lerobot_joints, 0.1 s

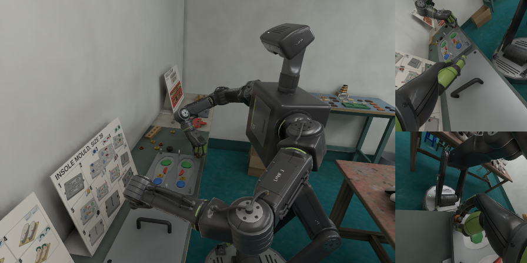R joints 36 67 -55 111 103 -89 -102, 281 -278 41, 0 0 -100, -75 67 0, 19, tips 15 27 125, 24 61 126, 6 61 125, -10 41 62, -22 40 57. L joints 69 48 -79 85 112 -71 -74, 464 182 82, 0 -1 -100, 21 98 -1, 0, tips 65 -95 79, 23 -80 105, 5 -84 111, -13 -78 106, -31 -68 91. Torso joints 433. Base. Camera 417 799 699, -10 -89 -44, -99 9 5
{"right_j1.pos": 36.4, "right_j2.pos": 66.9, "right_j3.pos": -55.1, "right_j4.pos": 110.8, "right_j5.pos": 103.3, "right_j6.pos": -89.1, "right_j7.pos": -101.8, "right_grip.pos": 20, "right_thumb_x.pos": 15.1, "right_thumb_y.pos": 26.9, "right_thumb_z.pos": 124.6, "right_index_x.pos": 24.0, "right_index_y.pos": 61.3, "right_index_z.pos": 126.2, "right_middle_x.pos": 6.3, "right_middle_y.pos": 60.6, "right_middle_z.pos": 125.0, "right_ring_x.pos": -9.6, "right_ring_y.pos": 41.1, "right_ring_z.pos": 62.2, "right_little_x.pos": -21.7, "right_little_y.pos": 40.1, "right_little_z.pos": 56.9, "left_j1.pos": 68.8, "left_j2.pos": 47.8, "left_j3.pos": -78.8, "left_j4.pos": 85.1, "left_j5.pos": 112.1, "left_j6.pos": -70.5, "left_j7.pos": -73.8, "left_grip.pos": 0, "left_thumb_x.pos": 64.5, "left_thumb_y.pos": -95.3, "left_thumb_z.pos": 79.4, "left_index_x.pos": 23.1, "left_index_y.pos": -80.5, "left_index_z.pos": 104.8, "left_middle_x.pos": 4.5, "left_middle_y.pos": -83.9, "left_middle_z.pos": 111.2, "left_ring_x.pos": -13.4, "left_ring_y.pos": -78.4, "left_ring_z.pos": 105.8, "left_little_x.pos": -31.5, "left_little_y.pos": -68.5, "left_little_z.pos": 91.2, "t1.pos": 432.7, "forward.pos": 0.0, "left.pos": 0.0, "turn_left.pos": 0.0}

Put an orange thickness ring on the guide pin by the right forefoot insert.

{"right_j1.pos": 37.8, "right_j2.pos": 68.2, "right_j3.pos": -53.5, "right_j4.pos": 111.7, "right_j5.pos": 105.7, "right_j6.pos": -90.1, "right_j7.pos": -99.7, "right_grip.pos": 31, "right_thumb_x.pos": 15.0, "right_thumb_y.pos": 20.4, "right_thumb_z.pos": 124.5, "right_index_x.pos": 23.5, "right_index_y.pos": 69.3, "right_index_z.pos": 125.7, "right_middle_x.pos": 6.3, "right_middle_y.pos": 68.3, "right_middle_z.pos": 125.0, "right_ring_x.pos": -9.6, "right_ring_y.pos": 40.6, "right_ring_z.pos": 62.5, "right_little_x.pos": -21.4, "right_little_y.pos": 39.6, "right_little_z.pos": 57.3, "left_j1.pos": 68.8, "left_j2.pos": 47.8, "left_j3.pos": -78.8, "left_j4.pos": 85.1, "left_j5.pos": 112.1, "left_j6.pos": -70.5, "left_j7.pos": -73.8, "left_grip.pos": 0, "left_thumb_x.pos": 65.1, "left_thumb_y.pos": -96.2, "left_thumb_z.pos": 79.3, "left_index_x.pos": 23.1, "left_index_y.pos": -79.9, "left_index_z.pos": 104.5, "left_middle_x.pos": 4.4, "left_middle_y.pos": -84.6, "left_middle_z.pos": 110.6, "left_ring_x.pos": -13.4, "left_ring_y.pos": -78.3, "left_ring_z.pos": 105.8, "left_little_x.pos": -31.5, "left_little_y.pos": -69.0, "left_little_z.pos": 90.9, "t1.pos": 432.7, "forward.pos": 0.1, "left.pos": -0.1, "turn_left.pos": 0.0}
